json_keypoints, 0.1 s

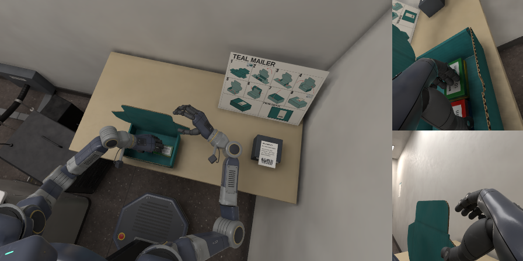R 541 -124 1092, 4 93 -37, 57 28 77, 67, tips 15 6 124, 21 88 125, 4 88 125, -13 89 122, -28 91 109. L 437 -1 890, 1 -3 -100, -29 96 -3, 67, tips 15 -6 124, 21 -88 126, 4 -88 125, -13 -88 122, -27 -90 109. Base. Camera 263 -257 1883, 31 7 -95, 23 -97 0
{"right": {"points": [536.5, -235.4, 1136.2, 516.2, -136.5, 1058.0, 566.0, -111.6, 1125.5], "thumb": [15.2, 5.5, 124.3], "index": [20.8, 87.9, 125.4], "middle": [4.1, 88.1, 125.1], "ring": [-12.6, 88.7, 121.6], "little": [-27.8, 90.6, 108.8]}, "left": {"points": [435.1, 2.0, 1009.8, 424.2, 40.8, 888.7, 449.2, -42.8, 891.1], "thumb": [14.6, -5.8, 124.3], "index": [20.9, -88.3, 125.7], "middle": [3.8, -87.9, 125.0], "ring": [-12.9, -88.4, 122.0], "little": [-27.4, -90.3, 108.6]}, "base": [0.0, 0.0, 0.000]}

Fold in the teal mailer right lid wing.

{"right": {"points": [536.1, -196.1, 1135.5, 516.0, -97.0, 1057.3, 566.0, -72.3, 1124.9], "thumb": [15.2, 5.8, 124.3], "middle": [4.1, 88.2, 125.1], "ring": [-12.5, 89.1, 121.6], "little": [-27.7, 90.3, 108.5]}, "left": {"points": [436.6, 0.5, 1003.3, 424.1, 42.5, 883.3, 449.3, -41.6, 883.3], "thumb": [14.7, -5.9, 124.3], "index": [21.2, -88.0, 125.1], "middle": [3.4, -89.4, 126.4], "ring": [-12.8, -88.6, 122.0]}, "base": [0.1, -0.1, 0.000]}
